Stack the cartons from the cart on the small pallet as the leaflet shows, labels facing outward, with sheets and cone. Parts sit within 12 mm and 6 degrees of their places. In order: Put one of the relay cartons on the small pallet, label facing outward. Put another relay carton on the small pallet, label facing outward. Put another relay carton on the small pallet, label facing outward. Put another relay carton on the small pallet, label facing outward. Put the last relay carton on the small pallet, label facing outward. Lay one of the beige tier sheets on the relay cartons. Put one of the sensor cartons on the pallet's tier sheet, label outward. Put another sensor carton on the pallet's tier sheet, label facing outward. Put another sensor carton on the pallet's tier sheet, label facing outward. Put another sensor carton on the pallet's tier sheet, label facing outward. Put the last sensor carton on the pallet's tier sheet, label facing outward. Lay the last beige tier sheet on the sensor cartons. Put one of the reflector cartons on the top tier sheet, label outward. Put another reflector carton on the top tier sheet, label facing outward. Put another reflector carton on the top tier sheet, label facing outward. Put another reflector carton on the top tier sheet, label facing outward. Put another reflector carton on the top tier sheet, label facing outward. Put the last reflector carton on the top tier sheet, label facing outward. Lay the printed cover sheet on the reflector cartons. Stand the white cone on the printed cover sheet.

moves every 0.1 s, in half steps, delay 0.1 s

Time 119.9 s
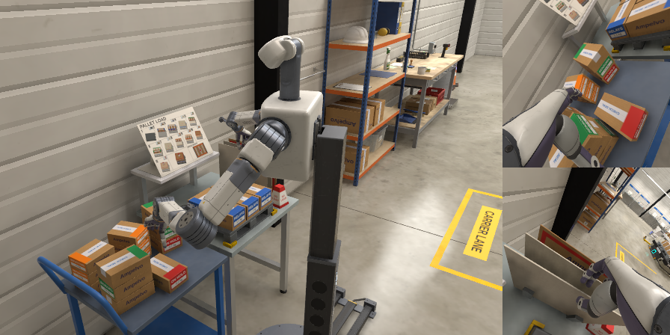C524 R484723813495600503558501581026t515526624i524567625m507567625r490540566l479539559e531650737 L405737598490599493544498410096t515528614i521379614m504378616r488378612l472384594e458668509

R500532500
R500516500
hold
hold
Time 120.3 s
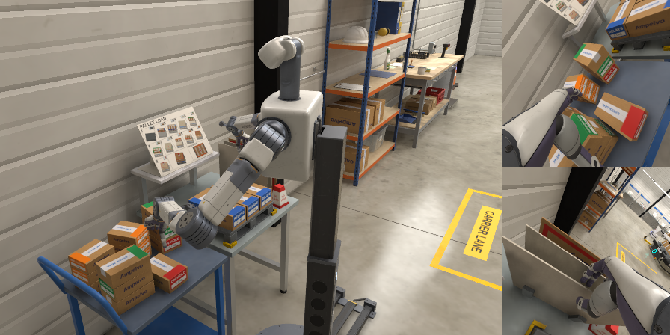C524 R484728813495600503558500581026t515526624i524567626m506568626r490540566l479539559e528653735 L405737598490599493544498410096t515528614i521379614m504378616r488378612l472384594e458668509

Rt500505500i500495500m500494500
hold
Rt500505500i500494500m500494500
Rt500504500i500494500m500494500
Rt500504500i500494500m500494500
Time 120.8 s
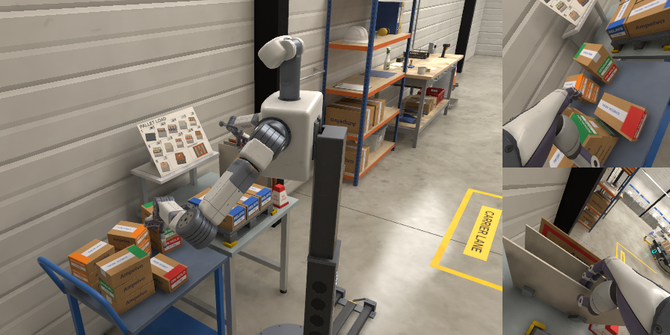C524 R484728813495600503558500581016t515531624i524562626m506561626r490540566l479539559e528653735 L405737598490599493544498410096t515528614i521379614m504378616r488378612l472384594e458668509

Rt500504500i500494500m500494500
Rt500504500i500494499m500494499
Rt500504500i500494499m500494499
Rt500504500i500495500
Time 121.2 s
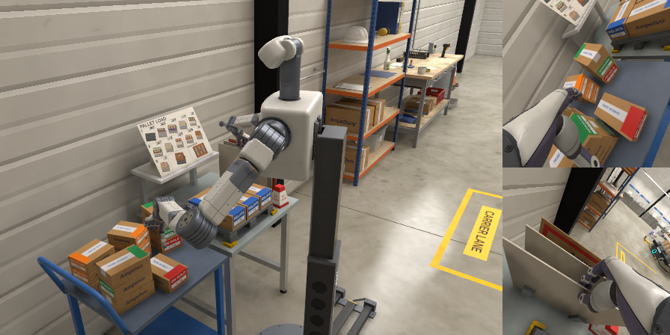C524 R484728813495600503558500581003t515536624i524554625m506554625r490540566l479539559e528653735 L405737598490599493544498410096t515528614i521379614m504378616r488378612l472384594e458668509

Rm500499500
Rt501512496i498496498m500495497r500500499
Rt503524489i497490494m499489493r500500497l500500498
Rt504533482i496485491m498485490
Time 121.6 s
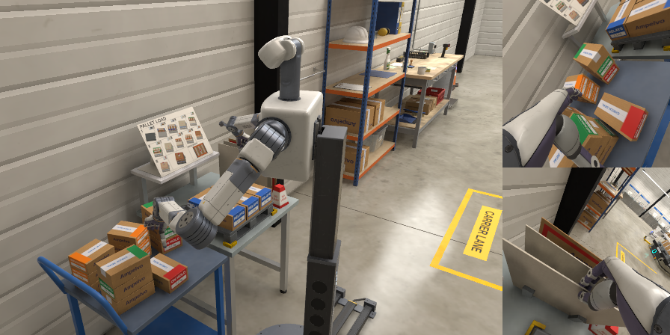C524 R484728813495600503558500581000t515538624i523552625m507552625r490540566l479539559e528653735 L405737598490599493544498410096t515528614i521379614m504378616r488378612l472384594e458668509

Rt504531484m498485491r500500497l501500497
Rt504531484m498484491r500500497
Ri495485493r500500497l501501498
R500500500r500500497l500500498
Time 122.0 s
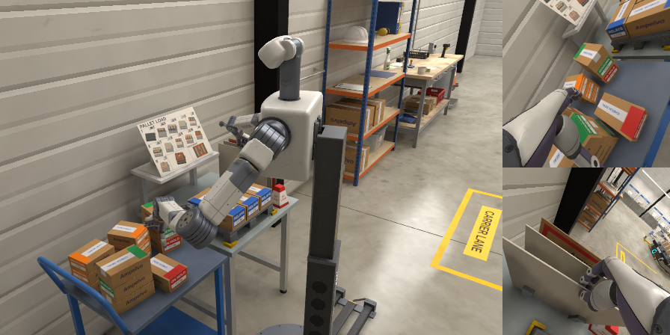C524 R484728813495600503558500581000t516539624i525551624m506551624r490540562l479539556e528653735 L405737598490599493544498410096t515528614i521379614m504378616r488378612l472384594e458668509

hold
Ri501484493r500500497l500500498
R500496500
R500476500
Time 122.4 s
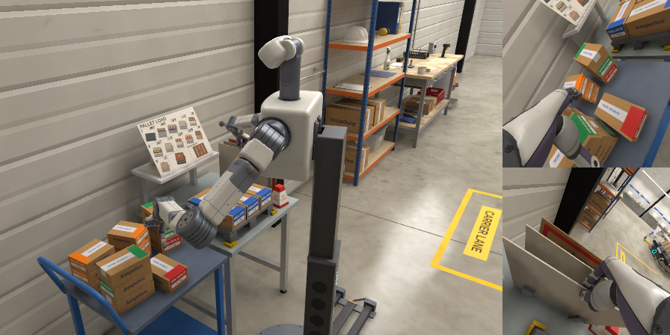C524 R484728813495600503558500581000t514539623i517551624m505551625r490540559l479540554e528653735 L405737598490599493544498410096t515528614i521379614m504378616r488378612l472384594e458668509

R500448500t505531484i502484492r500501498l500501498e527470517
R500412500
R503384499
R501368498i499485493r499502499l500501499
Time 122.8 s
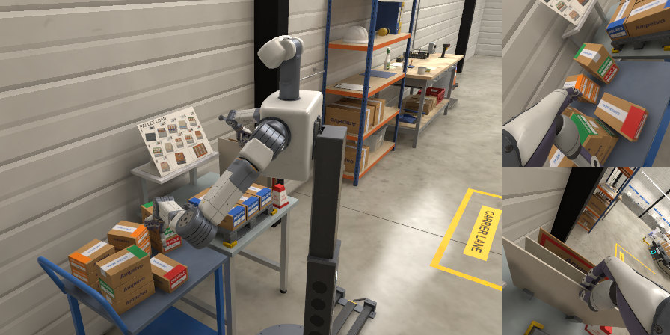C524 R484716813495600503558500581000t515539624i521551624m505551625r491540557l479541551e532649738 L405737598490599493544498410096t515528614i521379614m504378616r488378612l472384594e458668509

R500366500500500500500
R500380500
R499398502t504531484i502483491r500501499
R500418500499500502500i502481490m500487492
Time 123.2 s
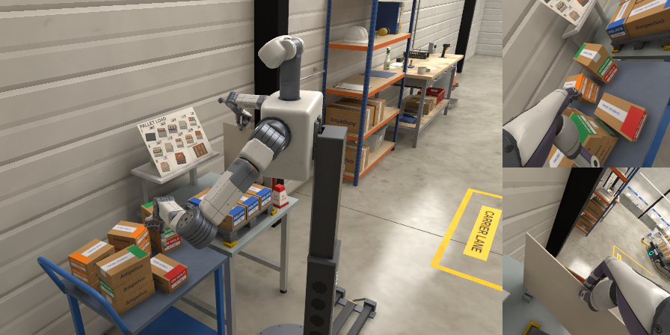C524 R484692813495600504558500581000t515539623i517552625m505549624r490542556l478542551e540639742 L405737598490599493544498410096t515528614i521379614m504378616r488378612l472384594e458668509

R503430502501500506500t502531484i501482491
R511436502504502512500i497486493r500501500
R517436503508504521500
R529432506511506532500
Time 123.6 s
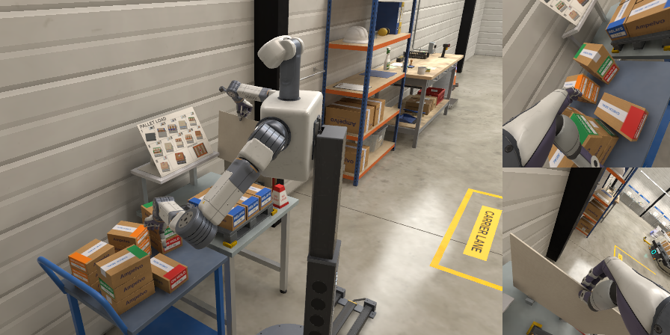C524 R485678814490599506559501581000t515539623i519552624m505550624r490543556l478542551e543634743 L405737598490599493544498410096t515528614i521379614m504378616r488378612l472384594e458668509

R540426508511506540500i502481491
R552430511507508546500
R559444511500510549500t501530485
R568468511491510549500i498484492e597400475
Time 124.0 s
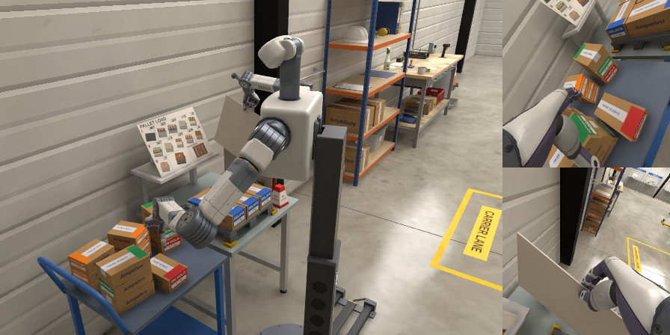C524 R492664816464592513561513578000t516539624i522552625m505550624r490543556l478542551e561624743 L405737598490599493544498410096t515528614i521379614m504378616r488378612l472384594e458668509

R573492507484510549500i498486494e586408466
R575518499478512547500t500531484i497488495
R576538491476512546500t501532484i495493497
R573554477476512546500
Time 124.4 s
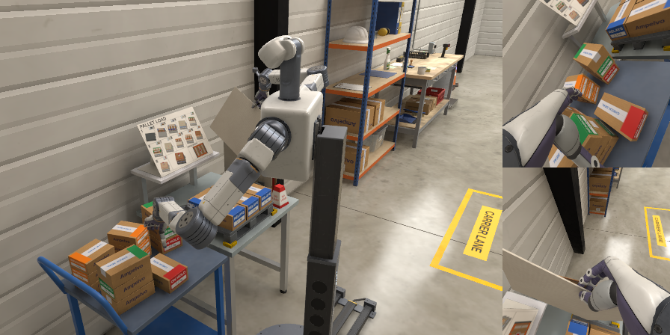C524 R505663816437577508558540571000t514539624i525550625m505551625r490543556l478542551e578606738 L405737598490599493544498410096t515528614i521379614m504378616r488378612l472384594e458668509

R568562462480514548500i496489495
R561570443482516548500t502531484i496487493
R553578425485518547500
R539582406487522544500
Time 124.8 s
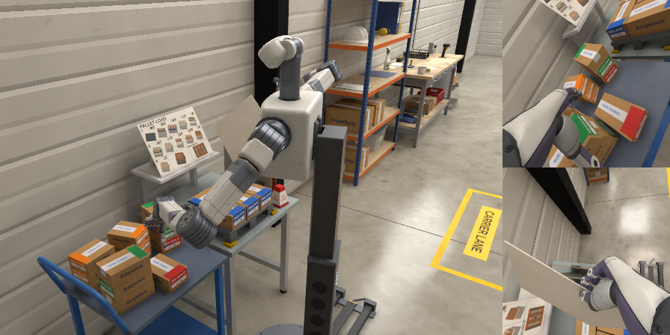C524 R516675807416554506547566559000t514539624i522552625m505551625r490543556l478542551e590599730 L405737598490599493544498410096t515528614i521379614m504378616r488378612l472384594e458668509

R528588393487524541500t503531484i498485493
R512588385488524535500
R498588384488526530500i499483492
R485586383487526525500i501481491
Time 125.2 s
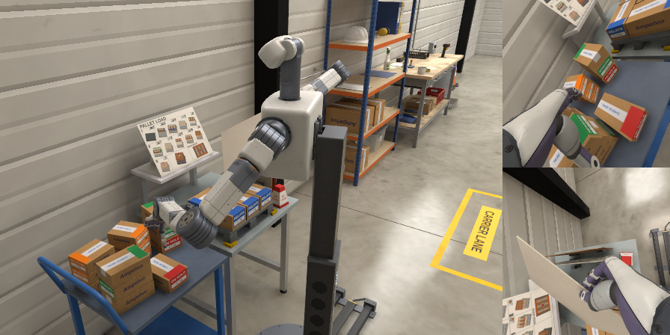C524 R521691787407531518536581546000t514539624i517552624m505550624r490543556l478542551e597599725 L406737598490599493544498410096t515528614i521379614m504378616r488378612l472384594e458668509

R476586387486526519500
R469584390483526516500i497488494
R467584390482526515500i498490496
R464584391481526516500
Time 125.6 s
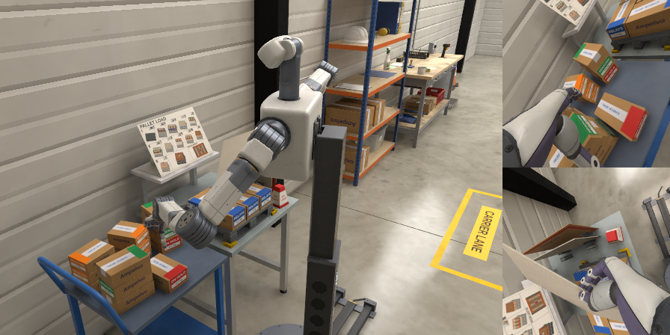C524 R516707765408522532532590531000t514538624i522551624m505550624r490543556l478542551e586600733 L405737598490599493544498410096t515528614i521379614m504378616r488378612l472384594e458668509

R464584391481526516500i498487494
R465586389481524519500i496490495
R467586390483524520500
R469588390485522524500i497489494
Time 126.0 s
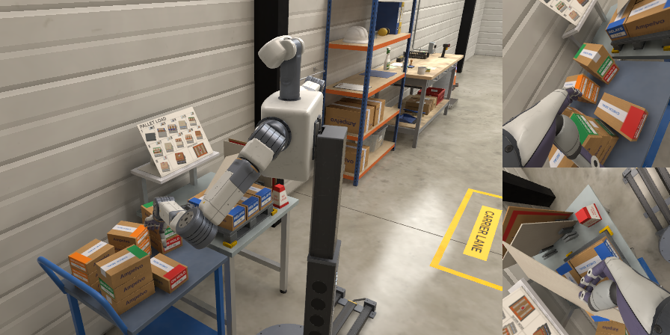C524 R510724744412516545525596514000t514538624i523551625m505550624r490543556l478542551e573618740 L405737598490599493544498410096t515528614i521379614m504378616r488378612l472384594e458668509

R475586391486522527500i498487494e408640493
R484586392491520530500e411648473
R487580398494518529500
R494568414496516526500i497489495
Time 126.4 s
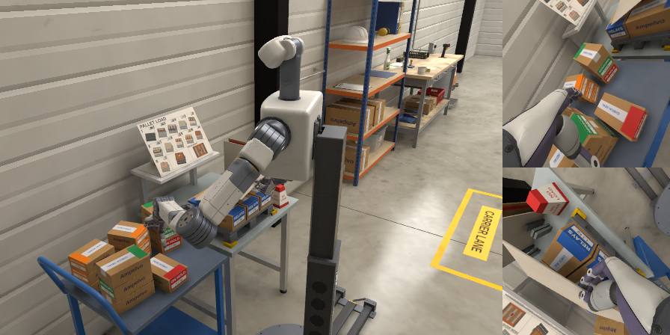C524 R505741723418504557508600504000t514538624i524550624m505551624r490543556l478542551e556646740 L405737598490599493544498410096t515528614i521379614m504378616r488378612l472384594e458668509

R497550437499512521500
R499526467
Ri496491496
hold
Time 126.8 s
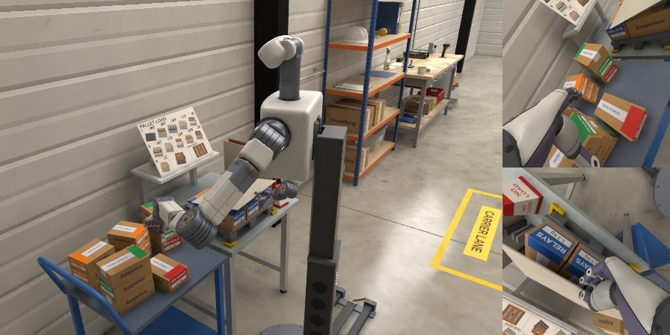C524 R505749712422496562496600503000t514538624i526550624m505551624r490543556l478542551e549665731 L405737598490599493544498410096t515528614i521379614m504378616r488378612l472384594e458668509

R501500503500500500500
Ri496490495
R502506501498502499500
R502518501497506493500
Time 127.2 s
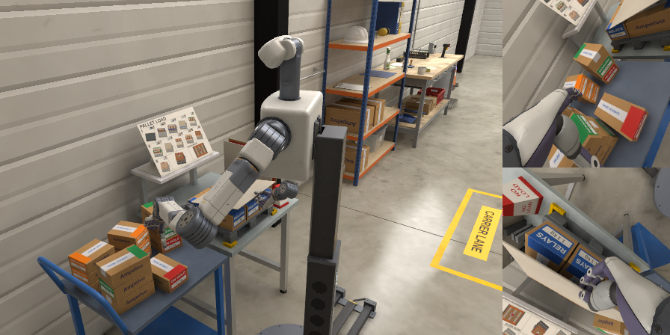C524 R505749713422496562497600502000t514538624i524551624m505551624r490543556l478542551e549665731 L405737598490599493544498410096t515528614i521379614m504378616r488378612l472384594e458668509

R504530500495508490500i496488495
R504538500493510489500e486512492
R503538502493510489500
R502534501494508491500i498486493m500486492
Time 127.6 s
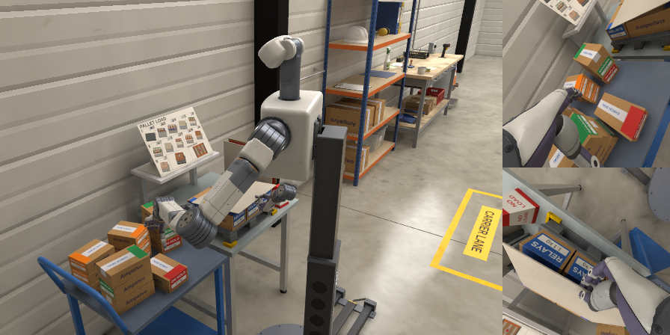C524 R506756713425503567503600499000t514539624i522551625m505551624r490543556l478542551e548667730 L405737598490599493544498410096t515528614i521379614m504378616r488378612l472384594e458668509

R502528501497504493500
R501526498498502496500t503532484i496488494
R500518500t501517493i494494497m500493496
Rt499500500i497499500m501500500
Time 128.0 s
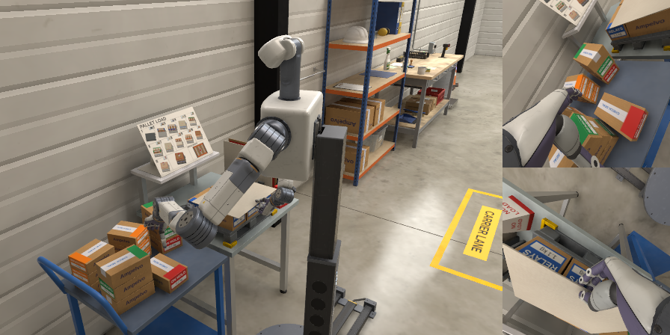C524 R506761713428508569507600496000t514539624i525551625m504551624r490543556l478542551e546669728 L405737598490599493544498410096t515528614i521379614m504378616r488378612l472384594e458668509

R500504500t500498500i501502500m500502500
Rt501497500i501504500m500504500
Rt501495499i501510500m500509500r500499502l500499501
Rt502495500i500509501m501509501r500496504l501498505
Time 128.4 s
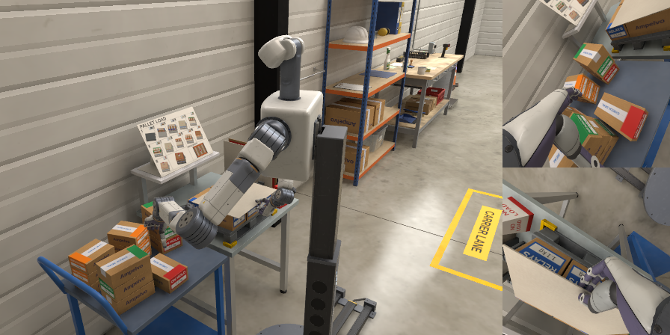C524 R506762713428508569507600496005t513534624i525553625m504553624r490543556l478542551e546670727 L405737598490599493544498410096t515528614i521379614m504378616r488378612l472384594e458668509

Rt502496500r500499505l500499504
Rt501500501m501503501r500499503l501498504
R509500494i499501500r500501505l500499504
R525500482t500502500l501499504e520508494
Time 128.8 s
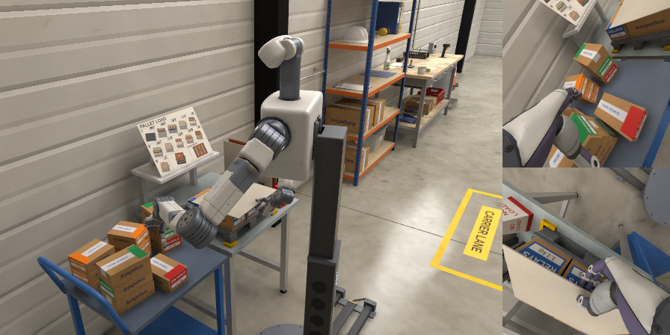C524 R506762713428508569507600496016t515530624i524561626m506561625r490541561l478539555e546670727 L405737598490599493544498410096t515528614i521379614m504378616r488378612l472384594e458668509

R535498474e529510492
R536496475498498499500r500500502
R525490482497492498500l500500501
R511482490491486495500r500499501
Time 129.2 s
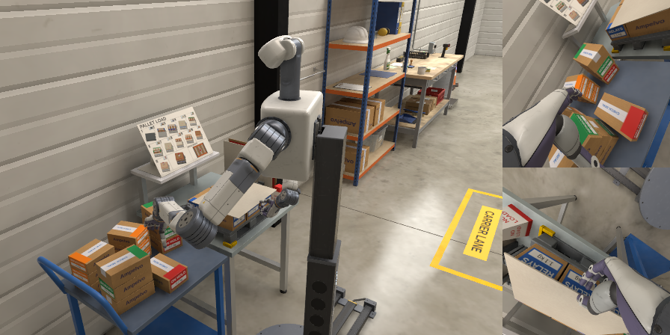C524 R512762709427509568508600495015t515532624i524562625m506561625r490541565l479539559e550671726 L405737598490599493544498410096t515528614i521379614m504378616r488378612l472384594e458668509

R499476497491482492500r500499501
R496476502491482492500
R491484506494486494500
R480490514
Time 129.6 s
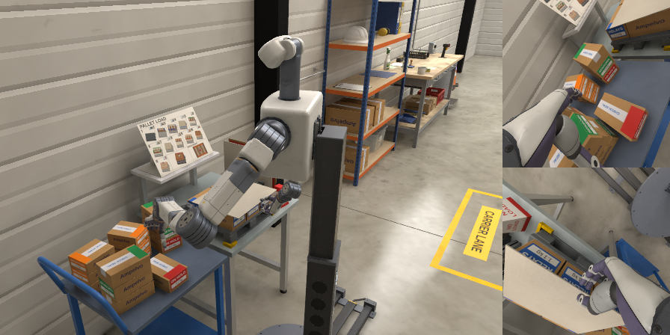C524 R512758708421516559513599491015t515532624i524562625m506561625r490540566l479539560e552665730 L405737598490599493544498410096t515528614i521379614m504378616r488378612l472384594e458668509

R471496520
R465498523
R466500524e486490508
R466500524m501501500e486490508
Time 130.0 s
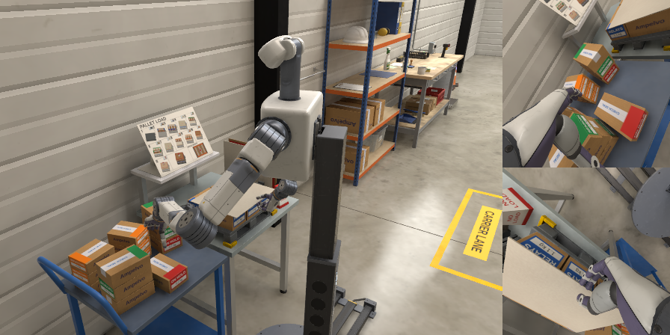C524 R507757711420517557514599490015t515532624i524562625m506561625r490540566l479539560e552661733 L405737598490599493544498410096t515528614i521379614m504378616r488378612l472384594e458668509

R477500519e490492505
R489500510
hold
hold
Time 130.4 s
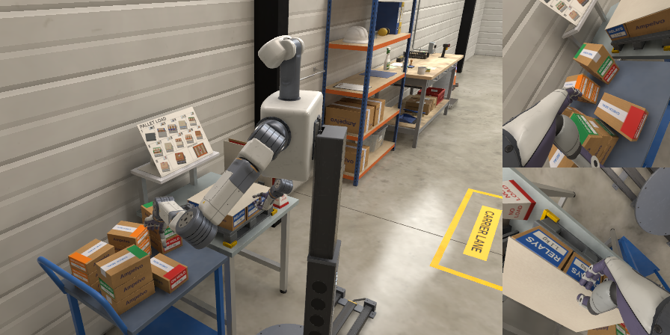C524 R503757714420517557514599490015t515532624i524562625m507561625r490540566l479539560e550660734 L405737598490599493544498410096t515528614i521379614m504378616r488378612l472384594e458668509

R517496487 L500478500
R531488477 L500456500
R535478474 L500442500
R524470484 L503448499
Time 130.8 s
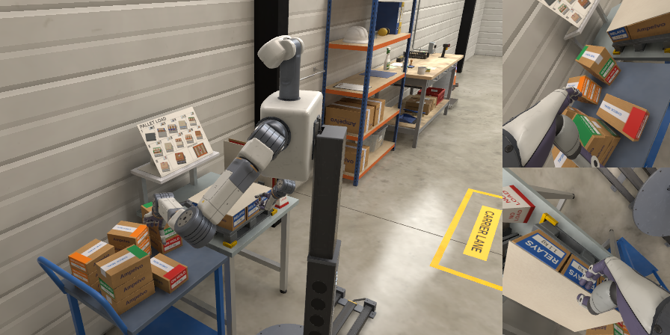C524 R507756712420517557514598490015t515532624i524562625m507562625r490540566l479539560e551660733 L405731598489599493544498410096t515528614i521379614m504378616r488378612l472384594e457667508

R512476491 L502466501
hold
hold
L498500499
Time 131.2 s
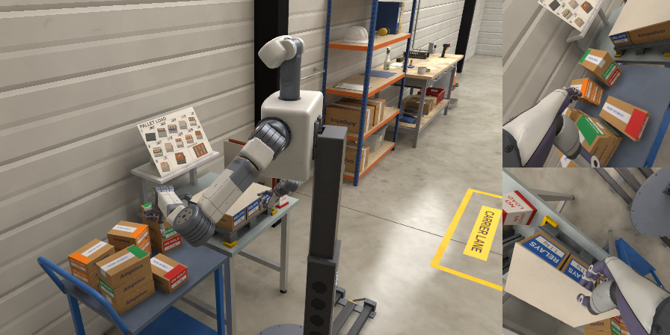C524 R509752710420517557514599490015t515532624i524562625m507562625r490540566l479539560e553658734 L406725598490599493544498410096t515528614i521379614m504378616r488378612l472384594e456664507

hold
B499500498
B499500491
B500499480
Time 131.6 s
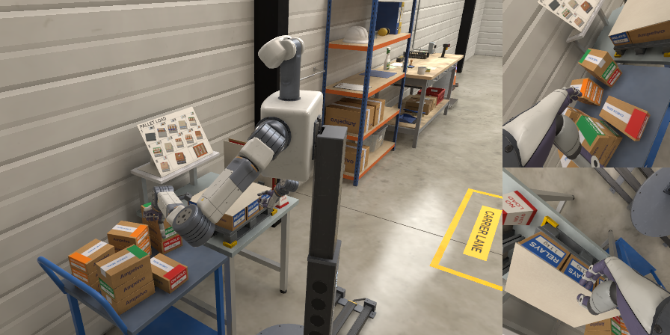C524 R510752710420517557514599490015t515532624i524562625m507562625r490540566l479539560e554658734 L406725598490599493544498410096t515528614i521379614m504378616r488378612l472384594e456664507

B500498470
B499497460
B499497451
B499497442
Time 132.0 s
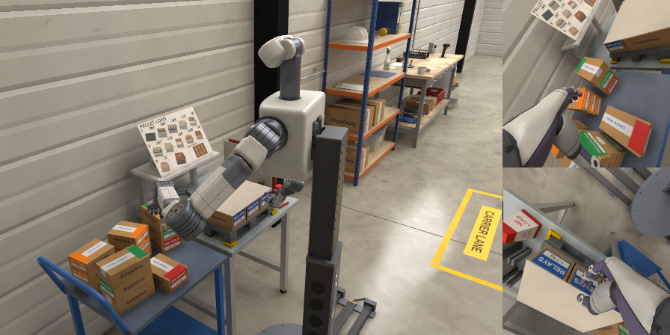C524 R520752714426517565513599489015t515532624i524562625m507562625r490540566l479539560e564658734 L406726612489599494535498406096t515528614i521379614m504378616r488378612l472384594e450664514

R503500499 B499497435
B500496428
B500495422
B500495419
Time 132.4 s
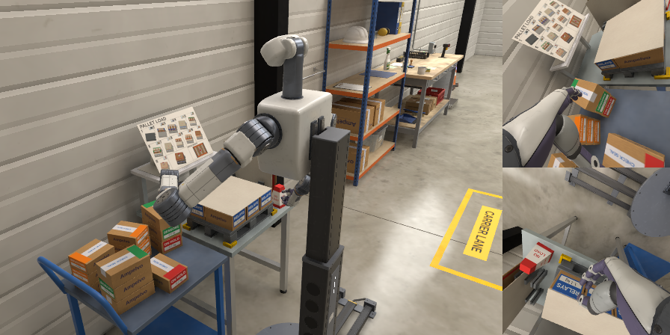C524 R543752717440517578511599487015t515532624i524562625m507562625r490540566l479539560e589658729 L412725640488599496517498401096t515528614i521379614m504378616r488378612l472384594e436664534

B500495417
B500495415
B501494416
B501495418
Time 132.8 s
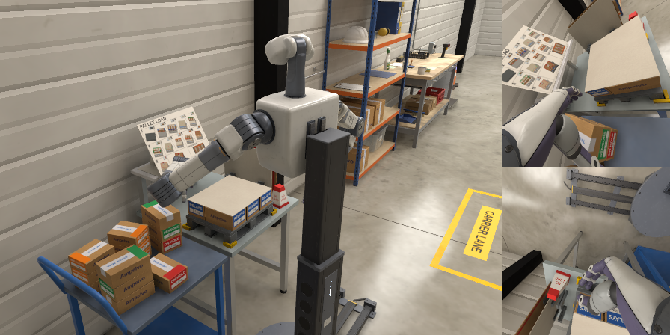C524 R572752717460517590507599484015t515532624i524562625m507562625r490540566l479539560e619658717 L426725673488599499492498400096t515528614i521379614m504378616r488378612l472384594e424664564

B501495421
B501496424
B502496431
B502497437
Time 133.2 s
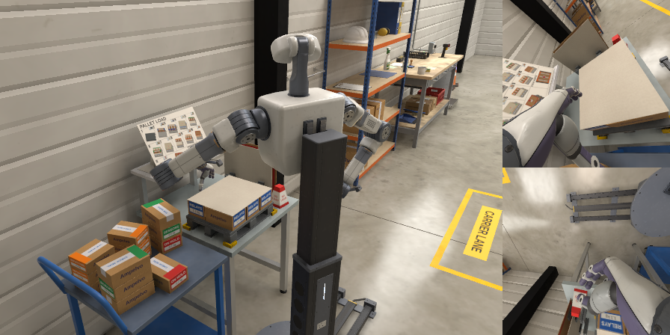C524 R598752710481517597504599483015t515532624i524562625m507562625r490540566l479539560e644658699 L445725700488599502470498404096t515528614i521379614m504378616r488378612l472384594e420664595

B501497445
B501497454
B501498464
L500500500 B501499474
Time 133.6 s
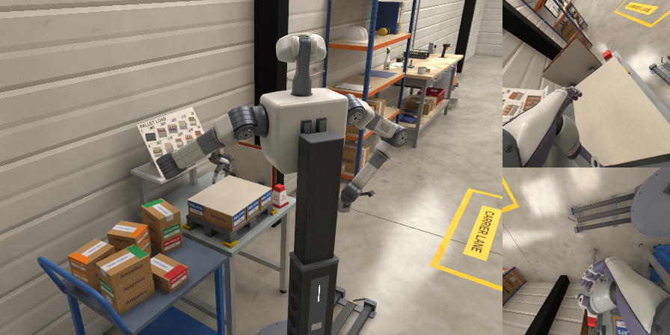C524 R614752702496517598501599483015t515532624i524562625m507562625r490540566l479539560e659658684 L461725715488599504456498410096t515528614i521379614m504378616r488378612l472384594e420664617

B501500484
hold
hold
hold
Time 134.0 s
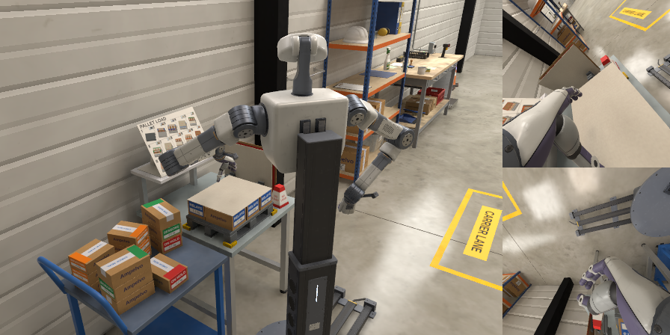C524 R617752700500517599500599483015t515532624i524562625m507562625r490540566l479539560e663658678 L466725719488599504453498412096t515528614i521379614m504378616r488378612l472384594e421664625

hold
hold
hold
hold
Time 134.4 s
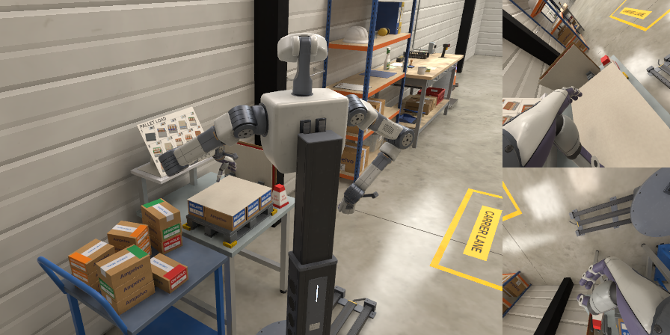C524 R617752700500517599500599483015t515532624i524562625m507562625r490540566l479539560e663658678 L466725719488599504453498412096t515528614i521379614m504378616r488378612l472384594e421664624

hold
R500506500 L500506500
R500518500e500518500 L500518500e500518500
R500534500e500534500 L500534500e500536500
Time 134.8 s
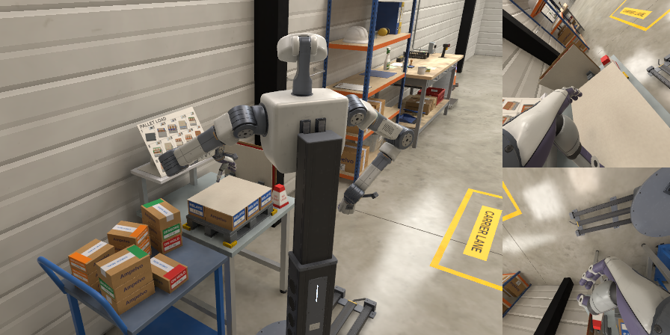C524 R617753700500517599501599483015t515532624i524562625m507562625r490540566l479539560e662659678 L466726719488599504453498412096t515528614i521379614m504378616r488378612l472384594e421664624

R500550500e500548500 L500550500e500548500
R500556500e496552500 L499556502e503550499
R500552500e498550499 L500552500e502546501
R500546500e500546500 L500546500e500544500
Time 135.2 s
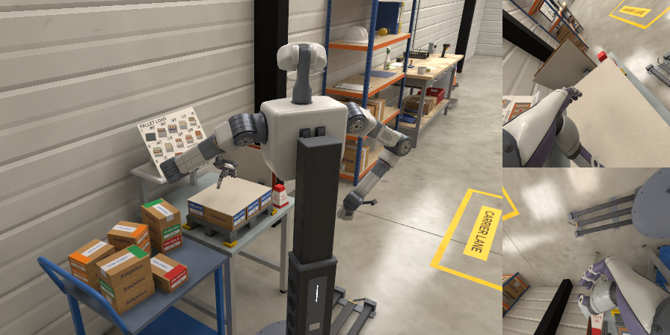C524 R617762700500517599500599483015t515532624i524562625m507562625r490540566l479539560e662667678 L466736719488599504453498412096t515528614i521379614m504378616r488378612l472384594e422673624

R500544500e500544500 L500542500e500544500
R500544500e500544500 L500544500e500544500
R500542500e502542501 L500540500e500544500
R500540500e503542499 L500540500e498544499
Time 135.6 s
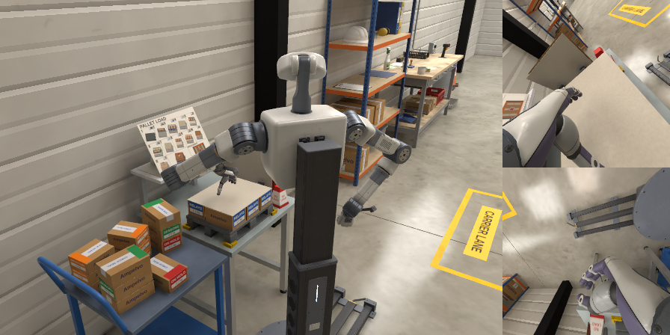C524 R617771700500517599500599483015t515532624i524562625m507562625r490540566l479539560e662676678 L466745719488599504453498412096t515528614i521379614m504378616r488378612l472384594e422681624

R500530500e506536501 L500532500e497540501
R500516500
hold
hold
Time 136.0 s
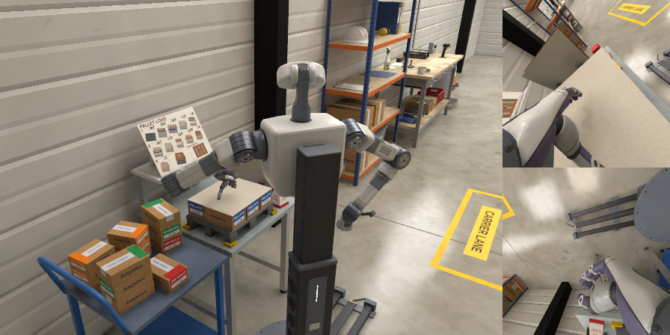C524 R617776700500517599501599483015t515532624i524562625m507562625r490540566l479539560e663683678 L466750719488599504453498412096t515528614i521379614m504378616r488378612l472384594e421689624

hold
hold
hold
L491498488500488500500
L481496474500476500500
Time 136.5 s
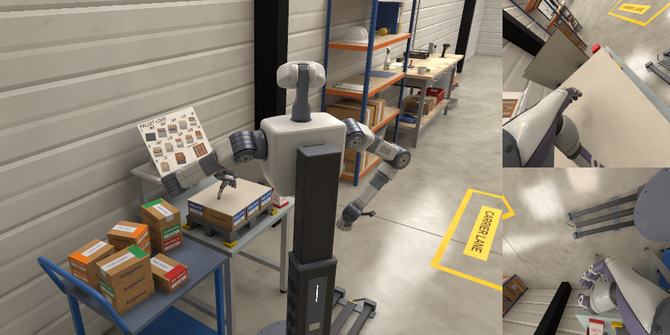C524 R617776700500517599501599483015t515532624i524562625m507562625r490540566l479539560e662683678 L466750719488599504453498412096t515528614i521379614m504378616r488378612l472384594e421689624

L468492457500460500500
L458488446500448500500
L450486436500438500500
L446484434500436500500
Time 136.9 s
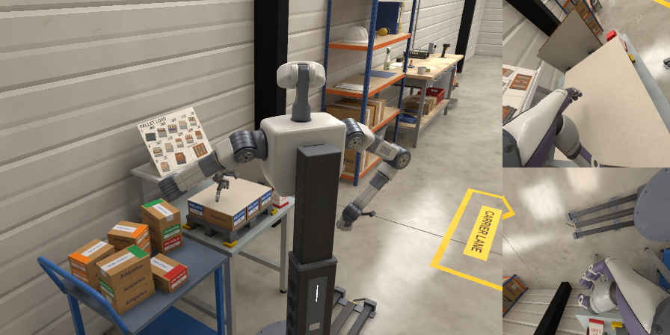C524 R617776700499517599500599483015t515532624i524562625m507562625r490540566l479539560e662683678 L459748710488599501481498402096t515528614i521379614m504378616r488378612l472384594e420689616

L445486433500434500500
L446486434500434500500
L446486432497434501500
L448486433497436501500
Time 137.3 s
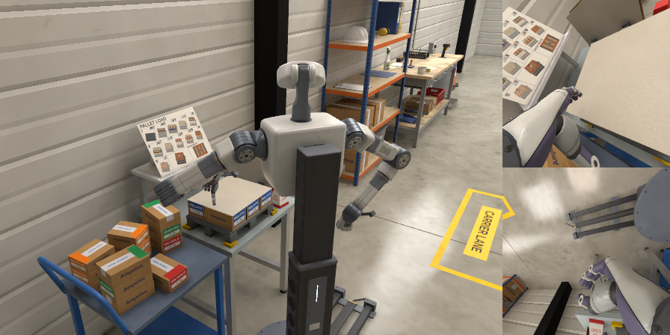C524 R617776700499517599500599483015t515532624i524562625m507562625r490540566l479539560e662683678 L448745696489599496526499403096t515528614i521379614m504378616r488378612l472384594e418687604

L448488433497434501500
L448490433500434500500e493482470
L446490432499434502500e491478473
L446490432497434501500
